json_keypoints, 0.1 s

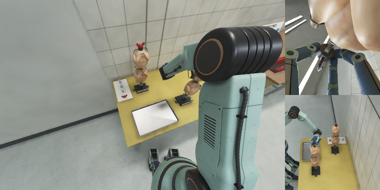R 514 -160 456, 23 -92 31, 97 24 -1, 19, tips 0 -35 147, 6 6 145, -6 6 144. Base. Head 0 56. Camera 46 210 754, 56 0 -83, 0 -100 0
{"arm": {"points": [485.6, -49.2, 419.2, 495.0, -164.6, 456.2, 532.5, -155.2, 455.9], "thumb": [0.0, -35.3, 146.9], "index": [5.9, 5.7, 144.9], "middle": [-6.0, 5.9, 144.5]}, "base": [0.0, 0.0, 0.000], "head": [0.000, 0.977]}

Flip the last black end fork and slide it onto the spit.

{"arm": {"points": [485.1, -47.4, 417.8, 502.1, -163.0, 447.4, 525.4, -157.2, 447.1], "thumb": [0.0, -6.6, 135.0], "index": [-3.7, -13.0, 134.0], "middle": [3.8, -12.0, 133.8]}, "base": [0.0, 0.1, 0.000]}
